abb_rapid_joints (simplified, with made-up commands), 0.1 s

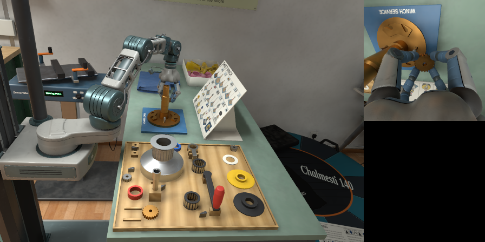R joints -13 -49 49 57 17 79 0, 477 440 936, 0 -12 -99, 70 71 -8, 44, tips 0 -31 157, 32 0 157, 0 32 157, -31 0 157. Torso joints 581. Base. Camera 373 -851 1550, 13 86 -50, 99 -9 10
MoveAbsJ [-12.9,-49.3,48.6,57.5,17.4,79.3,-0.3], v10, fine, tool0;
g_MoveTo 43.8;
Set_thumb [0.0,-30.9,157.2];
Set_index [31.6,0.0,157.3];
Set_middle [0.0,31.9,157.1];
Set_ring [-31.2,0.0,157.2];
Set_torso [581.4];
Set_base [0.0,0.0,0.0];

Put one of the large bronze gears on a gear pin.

MoveAbsJ [-10.2,-54.0,45.0,64.7,20.4,78.2,-1.2], v300, fine, tool0;
g_MoveTo 28.8;
Set_thumb [0.0,-18.6,152.5];
Set_index [12.0,0.0,149.2];
Set_middle [1.0,13.9,149.1];
Set_ring [-13.4,0.0,149.5];
Set_base [0.2,0.0,0.0];
